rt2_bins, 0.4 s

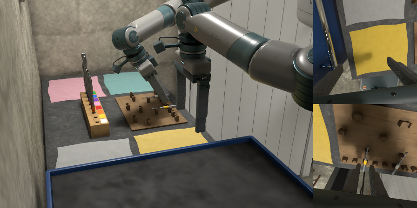R 583 -63 870, -48 -12 -87, 25 -97 0, 25. L 531 263 954, 0 0 -100, 25 -97 0, 128. Camera 656 1120 1378, -4 -91 -41, -100 4 -1

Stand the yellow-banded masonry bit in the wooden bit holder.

0 127 128 109 128 130 128 206 128 128 128 128 128 128 0
